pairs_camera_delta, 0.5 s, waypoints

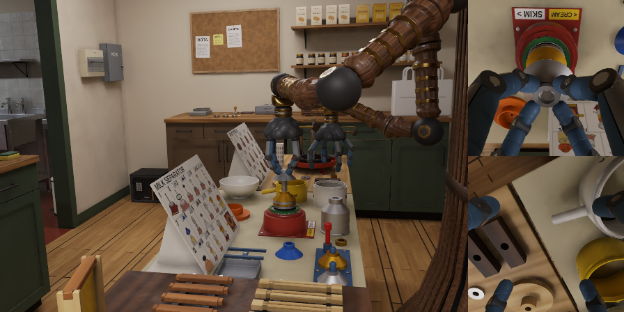R 420 34 1961, 4 98 19, -99 6 -14, 148, tips 0 -84 179, 84 0 179, 0 84 179, -83 0 179. L 171 44 1547, 3 98 19, 55 14 -82, 30, tips 0 26 179, 25 1 179, 0 -24 178, -25 1 178. Base. Camera 1337, -3 -98 -19

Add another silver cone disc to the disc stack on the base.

R: position x=+0 y=+0 z=+0 rotation rx=-0.1 ry=+0.0 rz=+0.0 grip=+1 thumb thumb_x=+0 thumb_y=+0 thumb_z=+0 index index_x=+0 index_y=+0 index_z=+0 middle middle_x=+0 middle_y=+0 middle_z=+0 ring ring_x=+0 ring_y=+0 ring_z=+0 | L: position x=+1 y=+60 z=+11 rotation rx=+0.2 ry=+0.0 rz=+0.2 grip=-15 thumb thumb_x=+0 thumb_y=-4 thumb_z=-1 index index_x=-6 index_y=+1 index_z=-3 middle middle_x=-1 middle_y=+5 middle_z=-2 ring ring_x=+7 ring_y=+0 ring_z=-2 | base forward=+0 left=+0 turn_left=+0.0
